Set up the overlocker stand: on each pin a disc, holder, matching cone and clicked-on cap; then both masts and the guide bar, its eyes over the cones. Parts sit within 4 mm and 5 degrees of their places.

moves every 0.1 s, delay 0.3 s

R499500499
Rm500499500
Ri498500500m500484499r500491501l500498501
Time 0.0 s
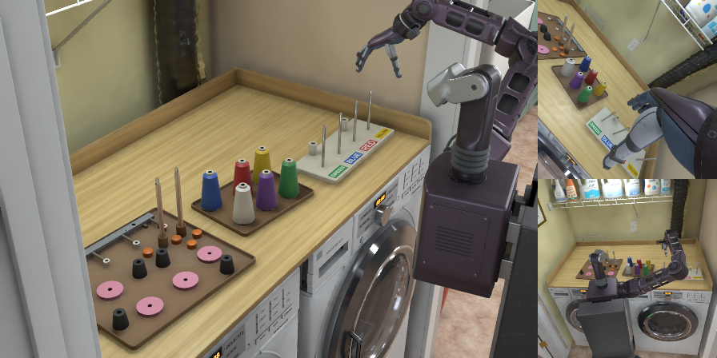C531 R566677672500600500408500539081t513490603i518589604m503590605r489590602l476588586e645653636

Ri496500500m500463488r500464495l502480506
Ri496500500m501453468r502446473l505455497
Ri497500500m502465463r502457456l506449473
Rl503468461
Rl502490471
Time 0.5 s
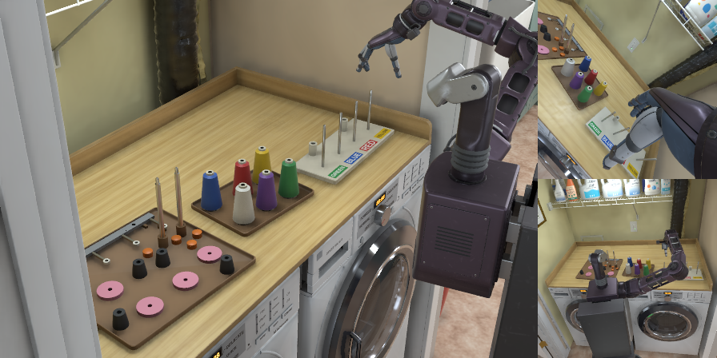C531 R566677672500600500408500539068t513490603i514589604m504552592r489553596l478565591e645653636

Rm500499494l501499488
Rr500500496l501500495
R499497499m500500497r500500498l500500498
R499490499r500500498l500500498e500491500
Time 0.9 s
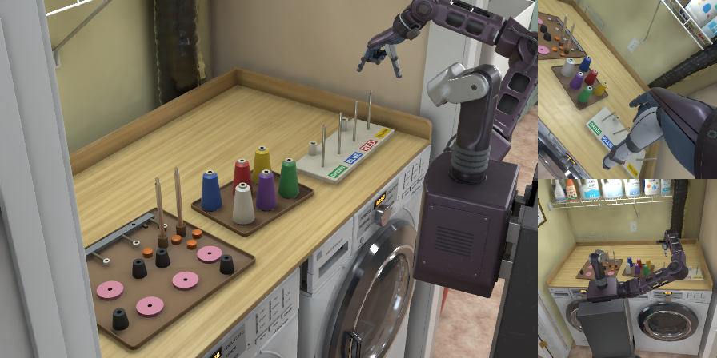C531 R566677672500600500408500539061t513489603i513589604m505536566r491533559l482532554e645653636

R499481499r500500499l500500499e500482500
R499473498e500475501
R499470498e499474501
R499471499r500501499e499475501
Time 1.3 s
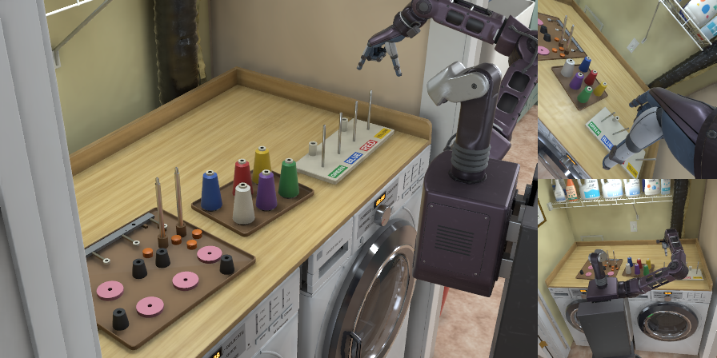C531 R566675673500600500408500539061t513489603i513589604m505536563r491533557l482532551e644652636

R499477499e500477501
R499485499e502482501
hold
R499499499
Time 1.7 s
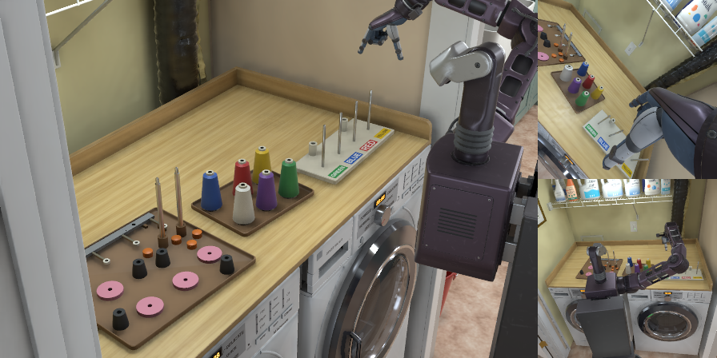C531 R566663672500600500408500539061t513489603i513589604m505536563r491534556l482532551e644640636

hold
hold
hold
B501500501
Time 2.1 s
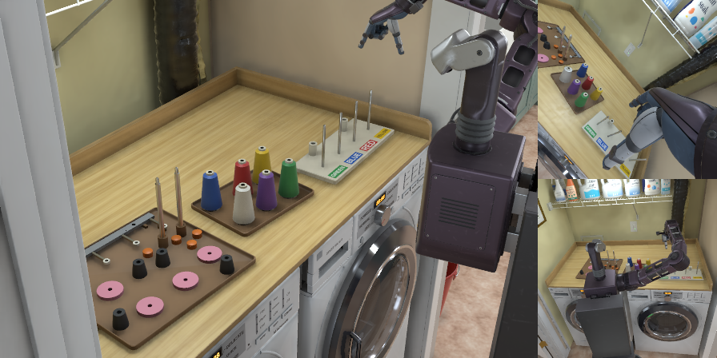C531 R566662672500600500408500539061t513489603i513589604m505536563r491534555l482532551e645637636

B507501511
B517502528
B528504546
B536506557
B538506560
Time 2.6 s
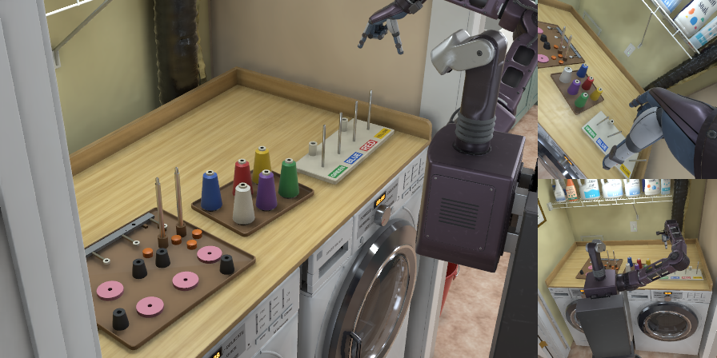C531 R564661672500600500407500538061t513489603i513589604m505536563r491534555l482532551e639637638

B534505553
B524503538
B511502519
hold
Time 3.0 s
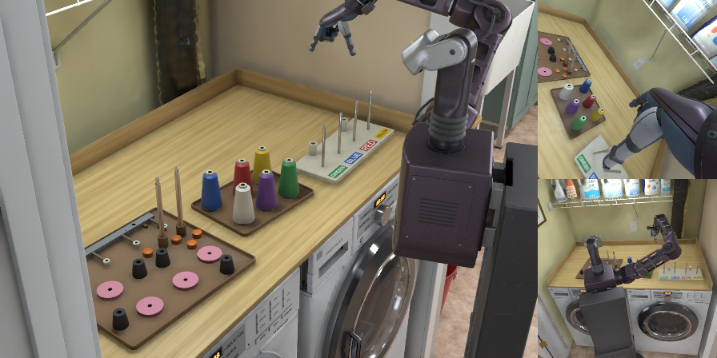C531 R526662668501600499403501523061t513489603i513589604m505536563r491534555l482532551e608637646

hold
hold
hold
hold
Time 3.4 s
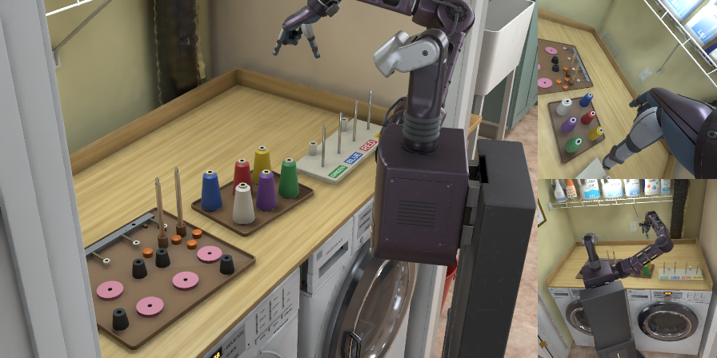C531 R518662664500600500402500518061t513489603i513589604m505536563r491534555l482532551e603637646

hold
hold
hold
hold
